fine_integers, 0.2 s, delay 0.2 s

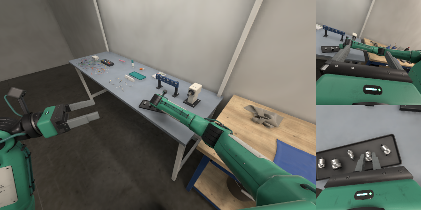R 813 -122 22, 54 -29 -79, -47 -88 0, 21. L 443 175 384, 44 -89 -7, -86 -45 26, 110. Camera 139 -8 646, 75 -8 -66, -11 -99 0
81289,-12220,2212,27503,-6858,9360,2117,44319,17461,38412,16626,-7503,13149,11000

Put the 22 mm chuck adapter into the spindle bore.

81080,-12009,3679,27450,-6970,9332,0,44316,17454,38415,16625,-7514,13153,11000
